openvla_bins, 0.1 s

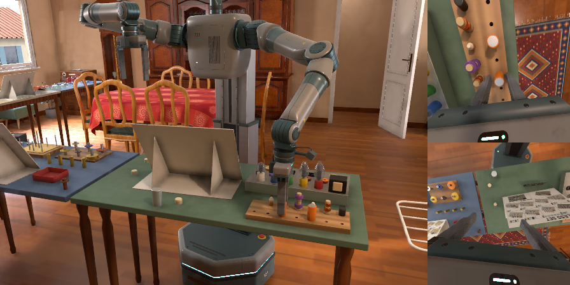R -333 -275 1464, 2 96 30, 81 15 -56, 128. L 227 214 1151, 2 95 30, -33 29 -90, 42. Base. Camera 1394, -2 -96 -29

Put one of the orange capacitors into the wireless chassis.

128 128 128 128 128 128 255 128 128 128 128 128 128 3 128 128 128
